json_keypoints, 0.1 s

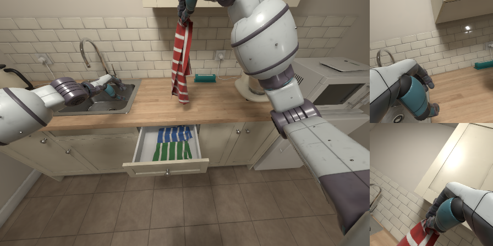R 837 -57 1410, 66 25 -71, 67 25 70, 0, tips 21 47 154, 30 64 155, 6 62 155. L 831 289 1078, 42 -38 -82, -90 -8 -42, 43, tips 21 -27 153, 30 -89 154, 6 -91 154. Base. Head -5 45. Camera 196 -7 1447, 70 -6 -71, -9 -100 0
{"right": {"points": [758.1, -86.2, 1495.1, 830.1, -59.0, 1402.5, 843.5, -54.1, 1416.5], "thumb": [20.8, 47.2, 154.1], "index": [30.0, 64.5, 155.4], "middle": [5.9, 61.9, 154.9]}, "left": {"points": [781.5, 334.9, 1176.9, 803.1, 286.2, 1064.9, 859.7, 291.4, 1091.1], "thumb": [21.4, -26.7, 152.8], "index": [29.7, -88.6, 154.2], "middle": [6.0, -90.7, 154.2]}, "base": [0.0, 0.0, 0.000], "head": [-0.086, 0.785]}

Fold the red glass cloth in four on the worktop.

{"right": {"points": [757.8, -86.1, 1495.3, 829.9, -59.0, 1402.7, 843.3, -54.0, 1416.7], "thumb": [22.9, 65.7, 148.0], "index": [29.2, 53.5, 151.3], "middle": [6.1, 57.3, 152.5]}, "left": {"points": [761.6, 322.9, 1171.7, 790.2, 264.9, 1065.7, 846.4, 278.6, 1092.6], "thumb": [21.4, -25.4, 152.8], "index": [29.7, -90.3, 154.0], "middle": [6.0, -89.8, 154.9]}, "base": [0.1, 0.0, 0.000]}
